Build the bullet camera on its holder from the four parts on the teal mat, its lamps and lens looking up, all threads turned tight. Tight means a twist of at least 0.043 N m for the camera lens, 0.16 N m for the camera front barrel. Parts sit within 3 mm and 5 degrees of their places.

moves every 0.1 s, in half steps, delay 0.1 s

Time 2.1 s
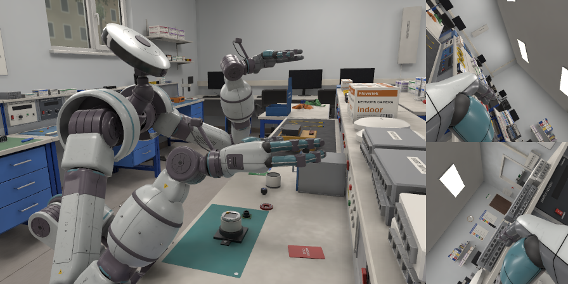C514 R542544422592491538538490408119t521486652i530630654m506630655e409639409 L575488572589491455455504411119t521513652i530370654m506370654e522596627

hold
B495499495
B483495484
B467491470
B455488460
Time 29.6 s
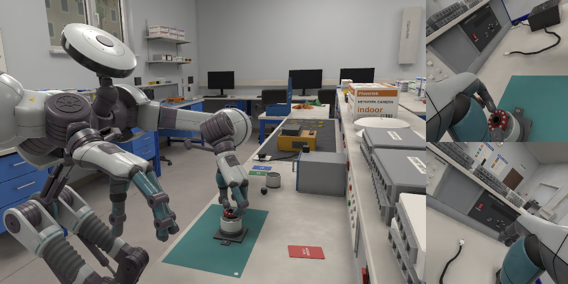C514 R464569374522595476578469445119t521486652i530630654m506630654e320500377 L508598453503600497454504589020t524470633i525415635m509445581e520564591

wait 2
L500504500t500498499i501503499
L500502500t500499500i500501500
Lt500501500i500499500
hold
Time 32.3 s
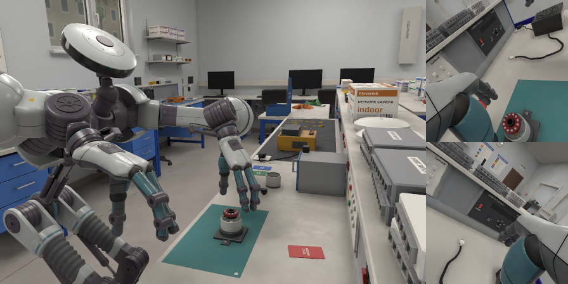C514 R464568374522595476578469445119t521486652i530630654m506630654e320500377 L510588456503600497454504589119t523512652i533372654m509372654e521558593

Lt499501500
L501500503t499492501i500506501m500504500
L506494519497496494500t499488501i500509501m500507500
L511488535490490488500t500486501i500511501m500510501
L517482554485486485500t500488500i500511500m500511500
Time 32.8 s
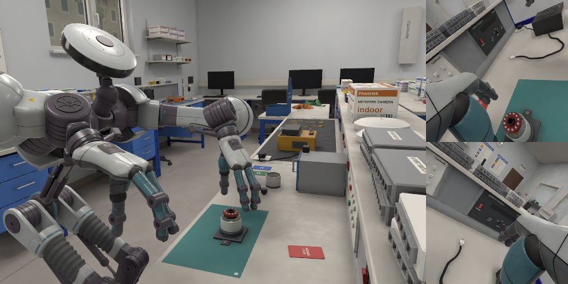C514 R464569374522595476578469445119t521486652i530630654m506630654e320500377 L511587459506600495452507588108t521504653i533378655m509375654e520558598

L521480568482482484500t500489500i500511500m500511500e480506585
L524480578482480482500t500489500i500511500m500511500
L526482584484478483500t500489500i500511500m500511500
L530484588486476488500t500488500i500511500m500511500
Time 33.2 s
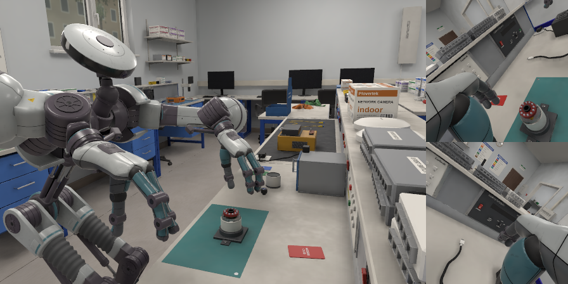C514 R464568374522595476578469446119t521486652i530630654m506630654e320500378 L516583471518597485444523580084t521493653i533390655m509387654e517560612

L532490589490476493500t500488500i500511500m500511500e462500589
L534494590494476495500t500490500i500511500m500511500e462492582
L534498590496474498500t500491500i500511500m500512500e462492577
L536506591500474504500t500492500i500511500m500512500e461494570
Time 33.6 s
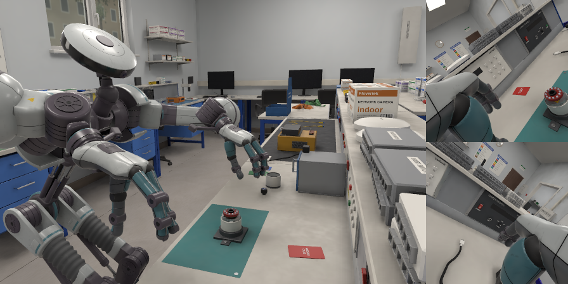C514 R464568374522595476578468446119t521486652i530630654m506630654e320500378 L523580490527594480433534566057t521479653i533403655m509401654e509560632

L535512588503476508500t500493500i500505500m500510500e460492563
L537522585505476512500t500499500i500505500m500504500e463492557
L536530582507476517500t500498500m500503500e467492546
L534538577509478521500t501500500i500502500m500501500e471492541
